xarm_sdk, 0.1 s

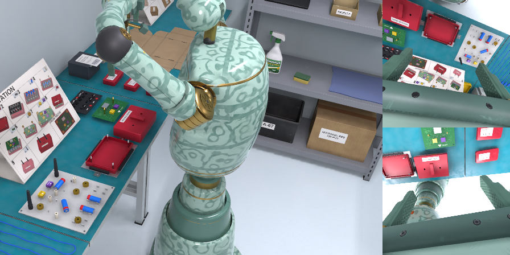R 388 -272 416, 0 0 -100, 0 -100 0, 110. L 344 53 435, 0 0 -100, 0 100 0, 110. Base. Camera -62 1337 1226, 8 -79 -61, -98 -18 10
right.set_servo_cartesian([388.3, -272.2, 415.5, -179.9, 0.1, 0.0])
right.set_gripper_position(850)
left.set_servo_cartesian([344.1, 52.8, 435.3, -180.0, 0.0, -180.0])
left.set_gripper_position(850)
base.move(0.0, 0.0, 0.0)

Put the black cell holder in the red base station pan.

right.set_servo_cartesian([391.7, -273.8, 411.0, -179.9, 0.1, -4.0])
left.set_servo_cartesian([344.5, 56.8, 427.9, -180.0, 0.0, -180.0])
left.set_gripper_position(819)
base.move(-0.1, 0.0, 0.0)
